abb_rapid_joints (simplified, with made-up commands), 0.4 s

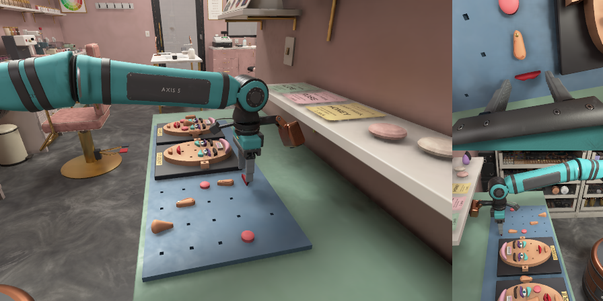R joints -16 29 70 0 81 8, 905 248 48, 0 0 -100, -14 99 0, 64. Camera 802 -376 418, 7 90 -43, 100 -8 -1
MoveAbsJ [-16.4,28.9,70.1,-0.1,80.6,8.1], v10, fine, tool0;
g_MoveTo 63.9;

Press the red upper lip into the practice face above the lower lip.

MoveAbsJ [-16.4,29.1,71.8,-0.2,78.7,8.2], v50, fine, tool0;
